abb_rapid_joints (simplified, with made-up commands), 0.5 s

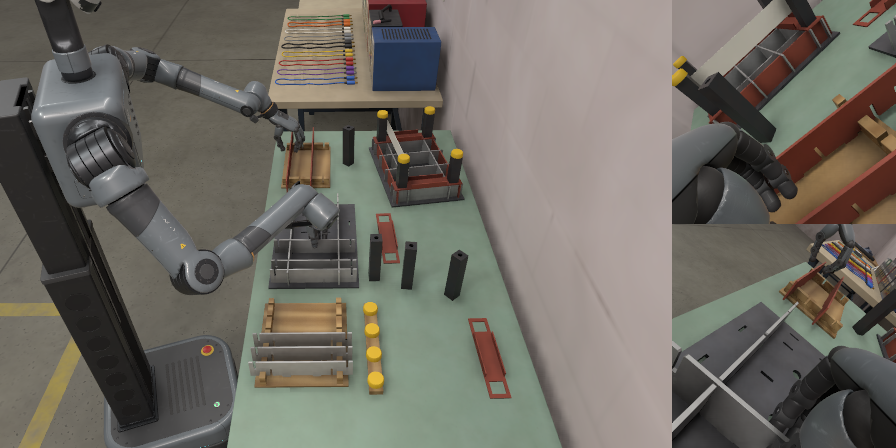R joints 20 29 -33 92 62 -65 -45, 529 -86 52, -1 3 -100, 24 97 3, 3, tips 17 36 124, 24 56 126, 6 55 125, -13 54 121. L joints 19 69 -43 94 61 -32 11, 579 381 84, 0 0 -100, -95 32 0, 30, tips 17 -24 124, 26 -70 125, 6 -70 125, -15 -70 121. Torso joints 785. Base. Camera 239 -1153 1044, 24 73 -64, 95 -32 -1
T_ROB_R: MoveAbsJ [20.4,28.7,-32.8,92.5,62.3,-65.3,-45.3], v10, fine, tool0;
T_ROB_R: g_MoveTo 3.2;
T_ROB_R: Set_thumb [16.9,36.0,124.0];
T_ROB_R: Set_index [24.3,56.0,125.7];
T_ROB_R: Set_middle [5.6,55.3,124.6];
T_ROB_R: Set_ring [-13.2,53.5,120.9];
T_ROB_L: MoveAbsJ [19.0,69.5,-43.4,94.3,61.3,-31.7,10.7], v10, fine, tool0;
T_ROB_L: g_MoveTo 29.7;
T_ROB_L: Set_thumb [17.0,-23.6,123.7];
T_ROB_L: Set_index [25.6,-69.8,124.8];
T_ROB_L: Set_middle [5.6,-69.7,124.7];
T_ROB_L: Set_ring [-14.7,-70.1,120.5];
Set_torso [785.2];
Set_base [0.0,0.0,0.0];

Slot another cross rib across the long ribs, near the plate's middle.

T_ROB_R: MoveAbsJ [20.3,30.9,-31.1,97.6,63.0,-68.4,-42.3], v80, fine, tool0;
T_ROB_R: g_MoveTo 30.5;
T_ROB_R: Set_thumb [16.9,23.5,123.7];
T_ROB_R: Set_index [25.3,70.7,124.6];
T_ROB_R: Set_middle [5.6,70.4,124.6];
T_ROB_R: Set_ring [-14.9,70.0,120.8];
T_ROB_L: MoveAbsJ [18.9,69.5,-43.4,94.4,61.2,-31.7,10.8], v10, fine, tool0;
T_ROB_L: g_MoveTo 29.9;
T_ROB_L: Set_thumb [17.0,-23.4,123.7];
T_ROB_L: Set_index [25.6,-70.5,124.8];
T_ROB_L: Set_middle [5.6,-69.8,124.7];
T_ROB_L: Set_ring [-14.8,-70.2,120.5];
